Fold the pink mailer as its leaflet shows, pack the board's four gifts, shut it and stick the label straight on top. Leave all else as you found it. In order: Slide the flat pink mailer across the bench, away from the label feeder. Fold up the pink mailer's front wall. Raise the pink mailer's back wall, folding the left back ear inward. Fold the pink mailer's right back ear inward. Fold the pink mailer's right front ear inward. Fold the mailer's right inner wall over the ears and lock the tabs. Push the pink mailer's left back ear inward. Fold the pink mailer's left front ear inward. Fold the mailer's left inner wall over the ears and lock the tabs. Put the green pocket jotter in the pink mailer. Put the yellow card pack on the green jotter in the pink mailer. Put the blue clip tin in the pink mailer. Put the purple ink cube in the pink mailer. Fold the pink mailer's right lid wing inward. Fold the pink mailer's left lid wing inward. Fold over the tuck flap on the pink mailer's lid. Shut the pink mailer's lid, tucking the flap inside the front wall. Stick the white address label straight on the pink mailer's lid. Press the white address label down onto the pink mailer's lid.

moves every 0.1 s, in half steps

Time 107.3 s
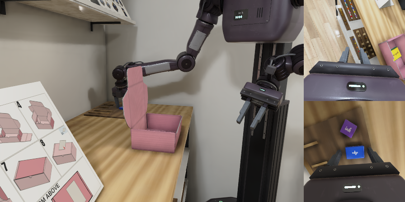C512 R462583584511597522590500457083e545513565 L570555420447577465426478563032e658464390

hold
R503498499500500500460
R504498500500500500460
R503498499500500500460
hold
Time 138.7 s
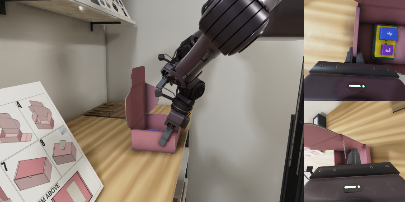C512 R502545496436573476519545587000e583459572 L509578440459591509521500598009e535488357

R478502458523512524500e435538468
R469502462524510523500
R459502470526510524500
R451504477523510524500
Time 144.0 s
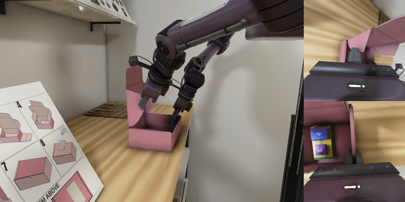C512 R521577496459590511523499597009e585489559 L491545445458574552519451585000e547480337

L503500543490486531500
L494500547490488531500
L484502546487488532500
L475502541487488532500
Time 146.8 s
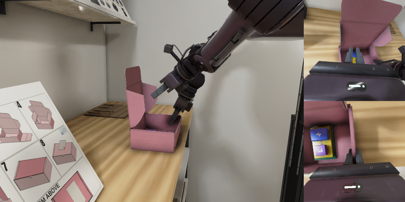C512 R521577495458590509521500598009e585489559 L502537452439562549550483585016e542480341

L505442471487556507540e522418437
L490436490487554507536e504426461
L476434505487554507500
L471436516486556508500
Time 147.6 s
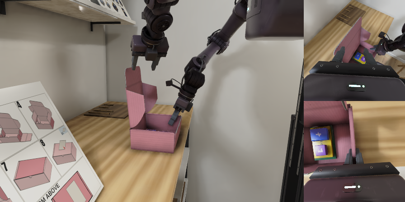C512 R521577495458590509521500598009e585489559 L491514461483570570598503521059e532459341

L467468567486554508500e426462591
L468472565486552508500
L475490569490544506500
L485512572493532505500
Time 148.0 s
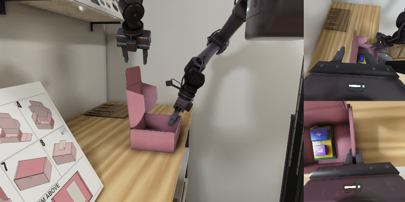C512 R521577495458591509521500598009e585489559 L484511476504575566598508484059e518452361

L498540572495518504500
L509556567499506502460
L509542537500498500460
L504514509500498500460
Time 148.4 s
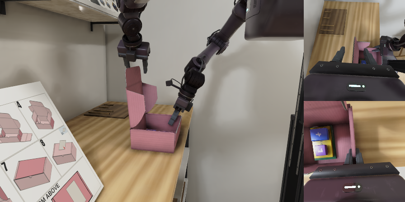C512 R521577495458591509521500598009e585489559 L485520488507576564597508479052e514455376

hold
L502500497500500500460
L501500498500498500469
hold
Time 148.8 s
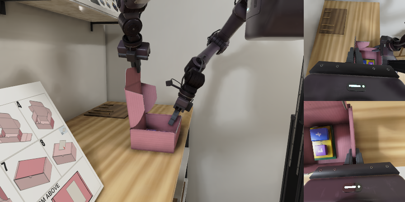C512 R521577495458591509521500598009e585489559 L485520487507577564598508480002e514455376

hold
hold
hold
L509500496506500522500
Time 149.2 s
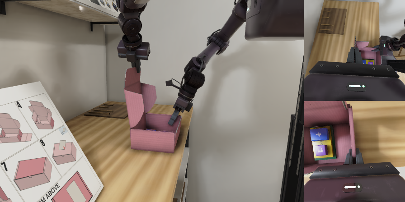C512 R521577495458590509521500598009e585489559 L485520488507577564597509479002e514455377

L519502495510500540500
L524504493511498545500e515512449
L524506495511498545500
L519508495510498544500
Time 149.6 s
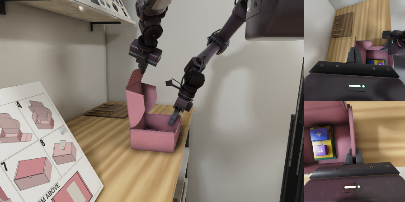C512 R521577495458590509521500598009e585489559 L490521486482570569589542481002e517457367

L514510496510500544500
L510512499510500544500
L510514499511500545500
L510514499511500543500
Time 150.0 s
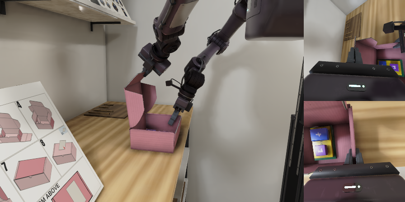C512 R520577495458590509522500598009e585489559 L492523486461555574570570485002e521464360

L509516500511500543500e513534498
L507516499511500543500e509534508
L505518498511498543500e509540517
L503518499511498543500
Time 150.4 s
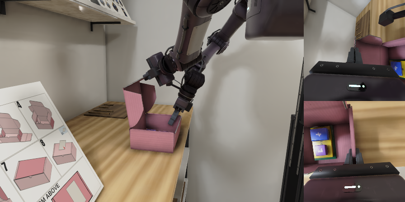C512 R521577495458590509522500598009e585489559 L494527486446534577543590491002e523471361

L503520499509498542500
L500520500509498542500
L497520501508498543500
L497520501510498544500
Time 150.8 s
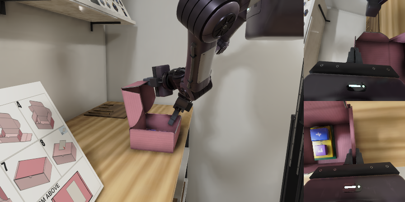C512 R520577495458590509522500598009e585489559 L493531486439509579512599498002e526482368

L497520501508498539500
L500512500505498524500e508526530
hold
hold
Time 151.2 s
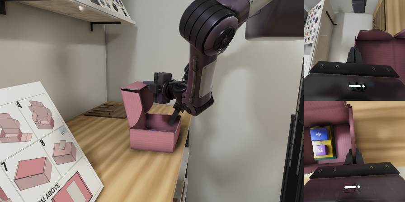C512 R520577495458590509522500598009e585489559 L493533486438497579497600501002e528488374

hold
R501500498500500500500
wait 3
R501500498500500500523 L501500498500500500518
hold
hold
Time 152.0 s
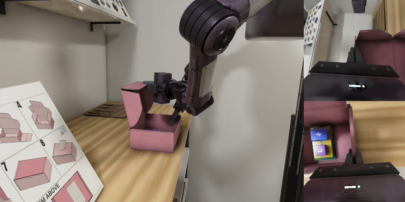C512 R520577495458590509522500598009e585489559 L493533486438497579497600501002e528488374

hold
hold
hold
L503500499
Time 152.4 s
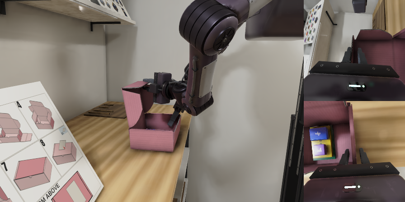C512 R521578495458590509522500598032e585489559 L493533486438497579497600501020e528488374

hold
L516498493498500492530
L547488474494500469500
R505486498 L565476461491500451500
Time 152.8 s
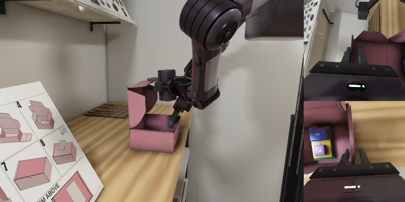C512 R520577495458590509522500598032e585489559 L499531483439510578513599498030e528486369

R513456493501500498500 L554462468487500445500e486430430
R518436489 L532454484487500445500e483420445
R517434491 L514452496490500448500e480412459
R514440496498500499468 L501454503491502451500e481412473
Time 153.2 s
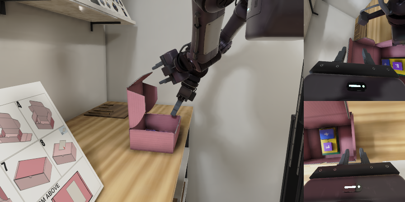C512 R524564493459591509521500598032e588489559 L505522480449539577550586490050e525470356

R496458519486498497500 L492458507490502453500
R475480545469494494500 L488460505490500453500
R462492559457490492500 L479468509487500449500
R457490565450488491500 L459478516485500446500e471450539
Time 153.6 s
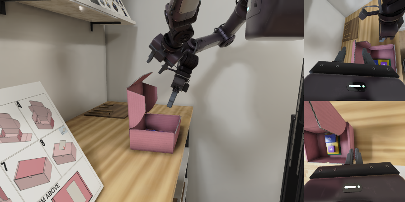C512 R518560503464592484517523596000e594480567 L501515482468560573577561484050e521456355

R448490565448488491500 L442488522483498445500e466454561
R440494554448490491500 L432496524482498442500
R434500536448490491500 L444498519485498453500
R429506516448488491500 L474496506493498476500
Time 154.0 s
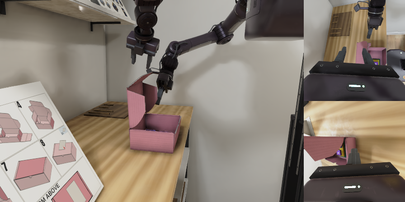C512 R504560514473581447512557581000e593476569 L488514487492576565594527480050e515449369

R432506499452490492500e408536460
R442506488458492493500e399520455
R450508488464492494500e394510448 L505498496
R456514480471492495500e391506437
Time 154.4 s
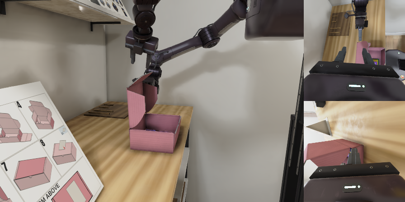C512 R491562512482561423511579560000e573481559 L488514486493576565595526481050e515449370

R459524454481494494500e398510425
R467536429490494494500
R480542413493492496500
R493534423497494498500
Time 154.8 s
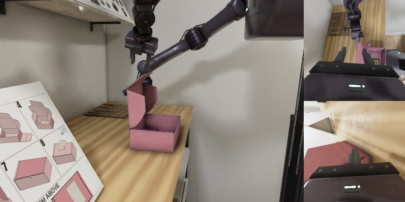C512 R484570497489554417511584553000e554484542 L488514486493576565595526481050e515449370

R507516456
R517504486
R522500498500500500500
R517498498
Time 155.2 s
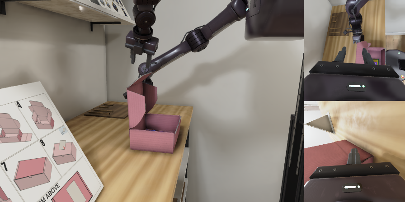C512 R487572493490554417511584553000e555487541 L488514486492576565595526480050e515449370

hold
hold
hold
hold
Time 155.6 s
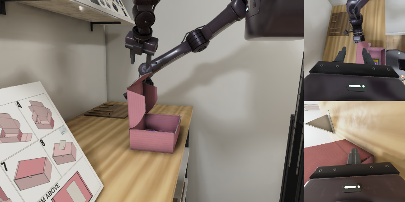C512 R487572493490554417511584553000e556487541 L488514486493576565595526481050e515449370

R505496498
L503500499500500500503
L492520502498500495500
L483544506499500490500
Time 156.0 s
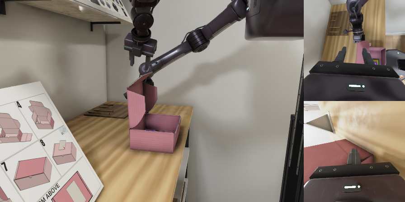C512 R487572493490554417511584553000e556487541 L487517487495577564595523480050e514450371

L495548504498500487500
L515536497498500487500
L530528492496500491500
L535530490494500494497
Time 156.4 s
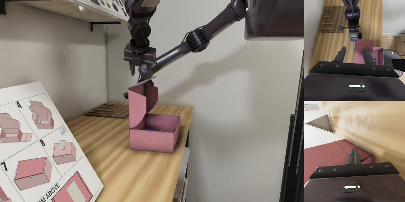C512 R487572493490554417511584553000e556487541 L490525487501578562597515480053e514454374

L539532487
L545530489495498502492
L552532485495498504500e503508490
L556536486497500510496
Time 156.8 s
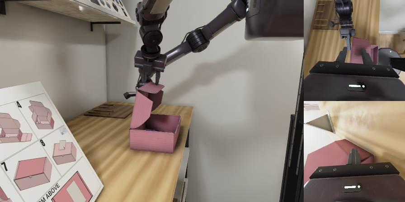C512 R487572493490554417511584553000e556487541 L500532485499580560597516480041e515456372

L558542487496500516500
L558548487495498520500
L552554488495496529500
L544556490496496537500
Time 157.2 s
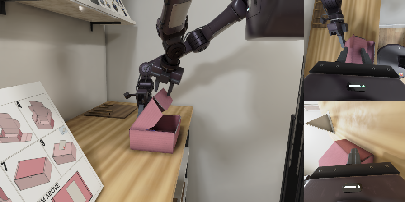C512 R487572493490554417511584553000e556487541 L512542482484581557593532481041e516461371

L536554493495496541500
L529550493496494544500e504532525
L524544493498492540500e502526533
L519540495500492537505
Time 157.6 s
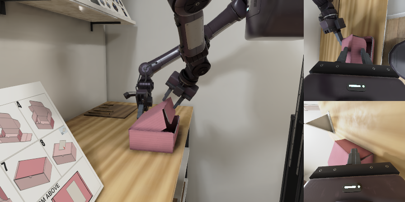C512 R487572493490554417511584553000e556487541 L518553481459574554581557483041e517468375

L515538494500494530500
L509532496500496525500
L505528496502498517500
L504524497501498510505
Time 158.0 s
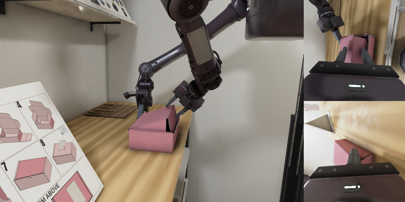C512 R487572493490554417511584553000e556487541 L520560481447566553571569485046e517470386

L502514497500500504497
hold
L499500497
hold
hold
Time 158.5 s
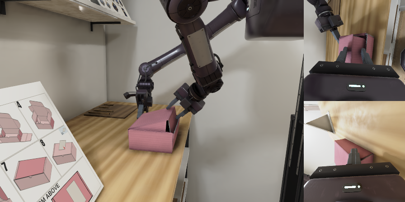C512 R487572493490554417511584553000e556487541 L521561481447566553571569485043e517471388

hold
L504500500495498481506
L507502499488496464500e526546430
L506502494486496455500
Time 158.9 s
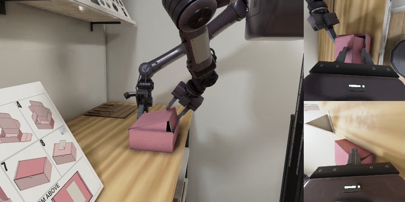C512 R487572493490554417511584553000e556487541 L522562481458577548582555483049e519476380

L507502495487498449500e521532475
L506500494490500453520
L505500496494500474500
hold
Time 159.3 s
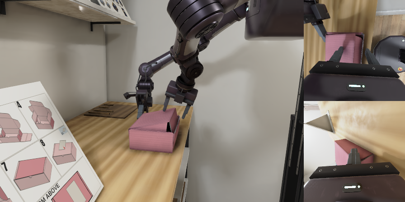C512 R487572493490554417511584553000e556487541 L523562480480588543593531481070e522480377

hold
L504504497501500503500
L510526494502500505500
L513540493501500507500
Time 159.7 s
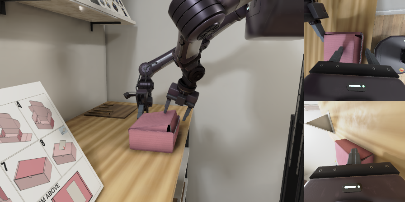C512 R487572493490554417511584553000e556487541 L524565480477587543592533481070e523481377

L510536494
L505524498
L503518499
L503516499
